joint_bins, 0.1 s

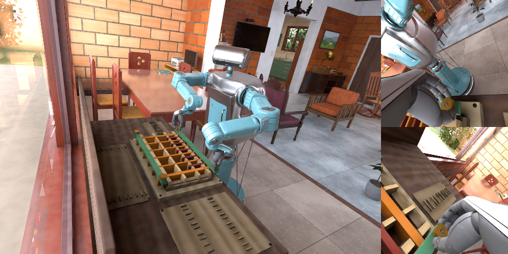R joints 107 -14 -102 76 90 -115 169, 448 35 69, 0 0 -100, 16 -99 0, 23, tips 15 28 124, 23 66 125, 6 66 125. L joints 106 63 -102 68 121 -108 -134, 448 449 70, 0 0 -100, 77 63 0, 23, tips 15 -28 124, 24 -65 125, 6 -67 125. Torso joints 206. Base. Camera 972 1068 586, -47 -79 -40, -88 46 13

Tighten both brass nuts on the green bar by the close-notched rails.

128 128 128 128 128 128 128 21 128 126 129 128 128 128 128 129 128 128 128 128 128 128 128 128 19 129 129 128 128 128 128 128 128 128 128 128 128 128
